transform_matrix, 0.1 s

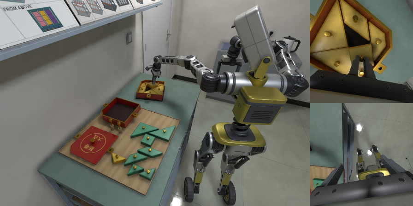R 274 52 1153, 0 0 -100, 0 -100 0, 110. L 495 555 928, -5 17 -98, 95 30 1, 15. Base. Camera -727 479 1664, 78 4 -62, 6 -100 2
right matrix: 1.000 0.000 0.000 0.274 0.000 -1.000 0.000 0.052 0.000 0.000 -1.000 1.153; gripper: 0.110
left matrix: -0.299 0.953 -0.049 0.495 0.937 0.303 0.171 0.555 0.178 0.005 -0.984 0.928; gripper: 0.015
base: 0.000 0.000 0.000

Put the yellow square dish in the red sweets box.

left matrix: -0.300 0.953 -0.048 0.495 0.937 0.304 0.172 0.556 0.179 0.007 -0.984 0.913; gripper: 0.000
